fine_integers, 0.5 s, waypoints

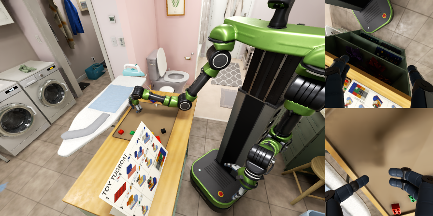R 517 -609 71, 3 -6 -100, -25 97 -6, 39, tips 0 -28 130, 12 27 130, -12 27 131. L 360 211 105, 4 -40 -92, 56 77 -31, 126, tips 0 75 145, 12 -74 147, -12 -74 147. Base. Camera 787 325 880, -37 -66 -65, -84 54 -6
51731,-60946,7116,-4001,30882,-957,3869,0,-2837,12957,1151,2738,13047,-1152,2746,13098,36006,21097,10483,8521,28066,-5614,12610,0,7517,14544,1151,-7409,14653,-1152,-7409,14653,0,0,0

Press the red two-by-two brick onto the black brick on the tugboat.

69060,-51246,5346,-6328,30660,-407,3859,0,-2843,12950,1151,2733,13113,-1152,2757,13089,36012,21113,10473,8521,28063,-5623,12610,0,7519,14542,1152,-7410,14652,-1151,-7410,14652,2,5,1
